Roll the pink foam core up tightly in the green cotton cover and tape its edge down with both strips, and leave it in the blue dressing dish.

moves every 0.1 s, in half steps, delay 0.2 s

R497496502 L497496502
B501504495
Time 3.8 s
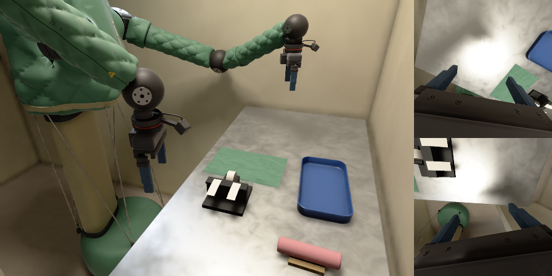C528 R461594389500600500488500401110e367452388 L577582519500600500489500401110e510575615

B504514483
B507528466
B511540451
B514549439
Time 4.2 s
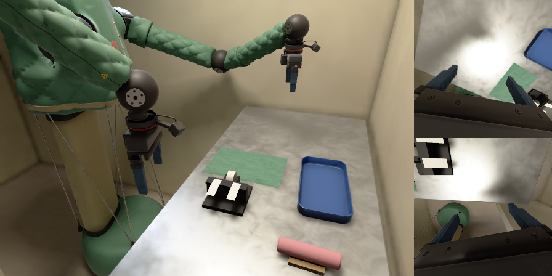C528 R457594389500600500485500401110e364452390 L577582514500600501485501401110e512575615

B517554432
B517556431
B515552437
B512544445
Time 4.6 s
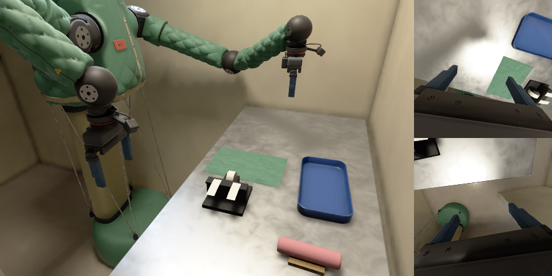C528 R432593396500600500467500406110e343451411 L573581497500600500468500405110e527575607

B509534457
B505521473
hold
hold
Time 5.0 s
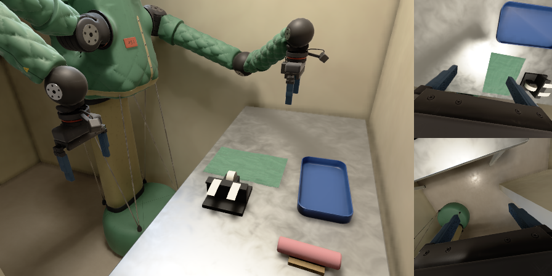C528 R414594402500600500454500411110e326453433 L569582482500600501454500411110e540575596

hold
hold
hold
hold
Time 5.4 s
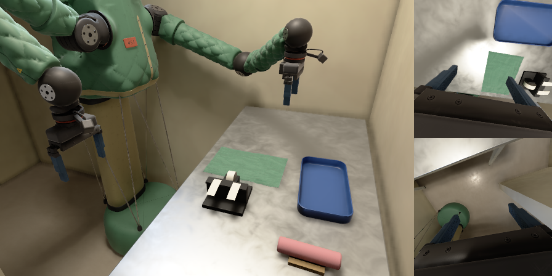C528 R412594402500600500453500412110e324452436 L567582480500600501453501412110e541575594

hold
hold
hold
hold
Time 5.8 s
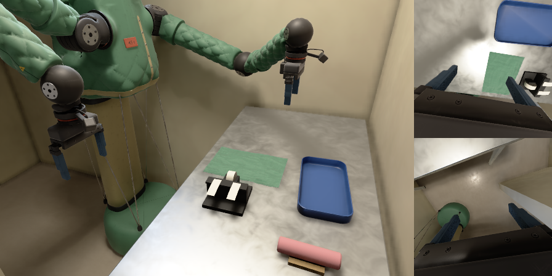C528 R413593403500600500453500412110e325452436 L568582481500600500453500412110e541575595

hold
hold
R498496503
R497496501
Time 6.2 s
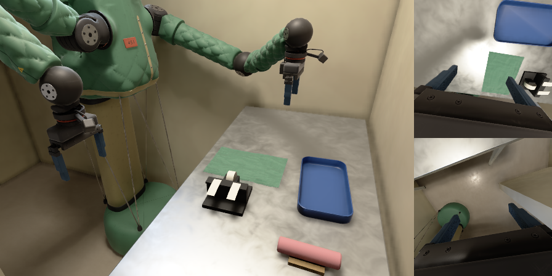C528 R413594403500600500453500412110e324452436 L568582481500600500453500412110e541575595

R497496498e496526484
R495496497499500497500e488530484
R493496496e487530486
R492496493e490530485 L498496503
